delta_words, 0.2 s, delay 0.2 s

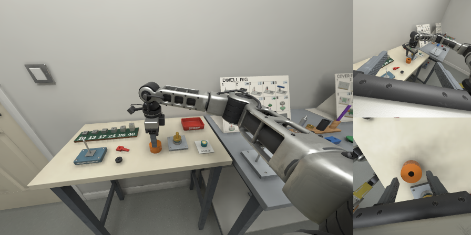R -93 340 394, -1 100 1, -6 -1 100, 64. L -413 46 140, 74 19 65, 66 1 -75, 110. Base. Head -27 31. Camera 402, 0 51 86, 100 0 0

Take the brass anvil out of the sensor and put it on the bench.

R right 19 up 36 away 7 tipaway 5 cw 14 tipleft 5 L right 0 B500500500 E500500
